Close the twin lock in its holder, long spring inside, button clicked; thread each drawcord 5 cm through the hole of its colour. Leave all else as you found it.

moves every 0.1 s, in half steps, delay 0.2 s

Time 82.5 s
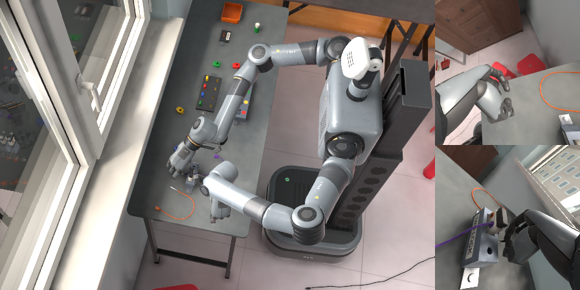C561 R473944465468595496445478420000t516539607i524550608m506545564r487542557e555882555 L511927423487592537489462592006t517469608i525439609m506456575r487460567e576840375

R500500500m500500502r500500502
Rm500500502r500499502
hold
hold
hold
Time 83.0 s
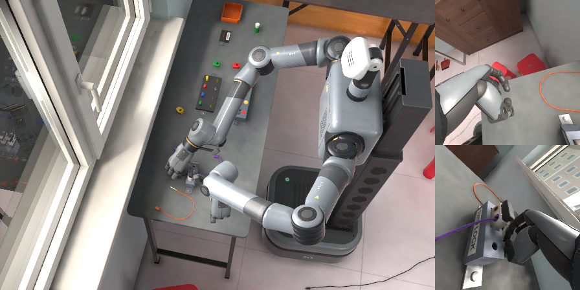C561 R473945465468595496445478420000t517539607i524551609m506544567r487541559e555882555 L511927423487592537489462592006t517469608i525439609m506456575r487460567e576840375

L483502508496504500500t501498500i500501500
Rt500501500i500499500 L465504514492508501500
Rt500499500i500501500 L452506521488512501500t500498500
R500496502 L444508524484514504500
R503468508t500498500i500502500 L440508526484514504500
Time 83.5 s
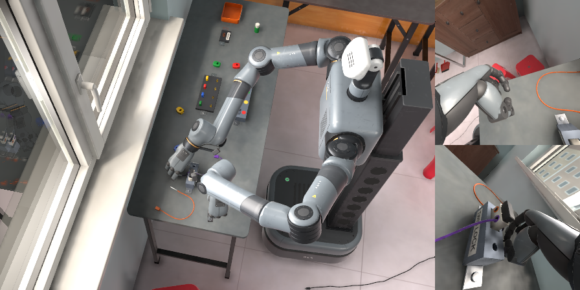C561 R473945465468595496445478420000t517538607i524551609m506544567r487541559e555882555 L506928424488593534493465594004t518468608i525439609m506456575r487460567e569841379

R506440519t500497500i500503500e491460533 L440508526484514504500
R513434547498502502500t500495500i500505500m500500501r500500501e501456564 L440508526484514504500
R522444572498504502500t500494500i501508500m500500504r500499504e515468585 L442508526484514504500
R525456590496504502500t500496500m500500505r500499505e528482596 L443508528484516504500
R528466596496504502500m500500505r500499505e538488595 L445510530484516504500
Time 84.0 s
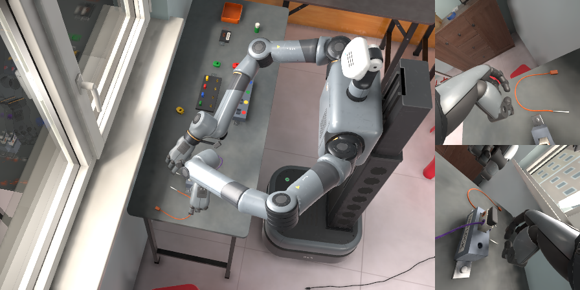C561 R475934472467594496444477420000t517534607i525556609m506544568r487541560e556875567 L490930431490597522506479598003t517467608i525440609m506456575r487460567e555845391

R530474597496506504500m500500504e546490592 L456516537486514503500
R530474595496506504500r500500502 L468520543488512503500
R530476595498504504500 L482520542488510501500
R527476588498504502500 L492518537492508501500
R523480570498504502500 L497516530494506503500
